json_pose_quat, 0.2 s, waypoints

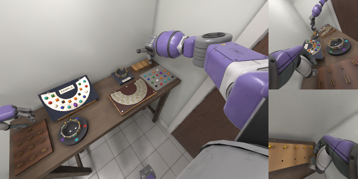R 614 -496 25, -9 -11 -99, 79 -61 0, 4, tips 17 33 107, 18 61 108, 6 43 74, -10 40 66. L 538 244 74, 7 -19 -98, -31 93 -20, 16, tips 15 -31 124, 24 -61 125, 6 -62 125, -10 -40 66. Base. Head -34 52. Camera 149 -42 507, 51 -34 -79, -56 -83 0
{"right": {"position": [0.614, -0.496, 0.025], "rotation": [0.030, 0.896, 0.439, -0.064], "gripper": 0.004, "thumb": [0.017, 0.033, 0.107], "index": [0.018, 0.061, 0.108], "middle": [0.006, 0.043, 0.074], "ring": [-0.010, 0.040, 0.066]}, "left": {"position": [0.538, 0.244, 0.074], "rotation": [0.017, -0.162, 0.982, -0.098], "gripper": 0.016, "thumb": [0.015, -0.031, 0.124], "index": [0.024, -0.061, 0.125], "middle": [0.006, -0.062, 0.125], "ring": [-0.010, -0.040, 0.066]}, "base": [0.000, 0.000, 0.000], "head": [-0.590, 0.903]}

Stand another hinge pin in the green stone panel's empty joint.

{"right": {"gripper": 0.000, "thumb": [0.017, 0.038, 0.107], "index": [0.018, 0.056, 0.108], "middle": [0.006, 0.043, 0.073]}, "left": {"position": [0.538, 0.245, 0.074], "index": [0.024, -0.062, 0.126]}}
